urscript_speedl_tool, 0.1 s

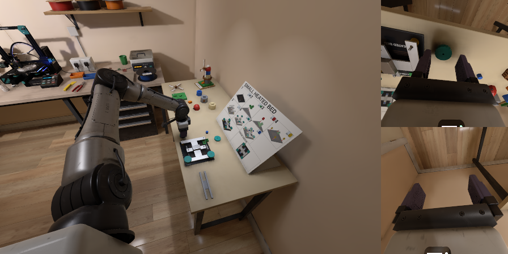R 218 524 -141, 0 100 0, -30 0 95, 94. L -48 619 588, 1 100 0, -26 0 97, 54. Base. Head 73 45. Camera 1461, 0 70 71, 100 0 0

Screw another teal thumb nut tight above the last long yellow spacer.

speedl(in_tool([0.000, 0.000, 0.000, 0.00, 0.00, 0.00]), a=5) # right
rq_move(0) # right
speedl(in_tool([0.000, 0.000, 0.007, 0.00, 0.00, 0.00]), a=5) # left
rq_move(107) # left
set_base([0.000, 0.000, 0.00])
set_head([0.00, 0.00])
